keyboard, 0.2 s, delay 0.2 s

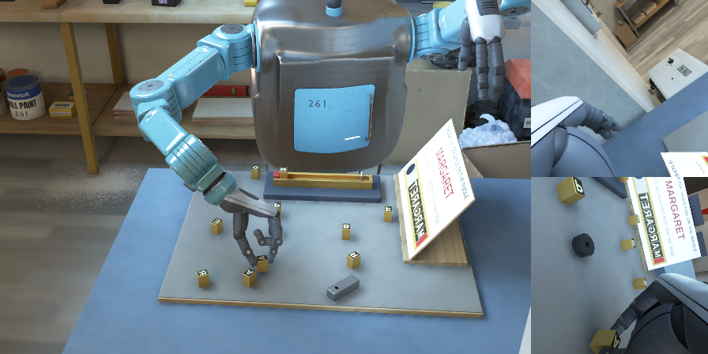R -26 773 951, 10 89 -44, 98 0 22, 7, tips 15 31 124, 16 61 125, 7 44 71. L 339 468 1039, 0 100 0, -9 0 100, 96, tips 15 12 123, 21 -106 124, 4 -106 125. Camera 816, -1 53 85, 100 3 0

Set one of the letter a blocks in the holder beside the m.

R> d9 r22 w38 q10 x7 middle 0 0 -2
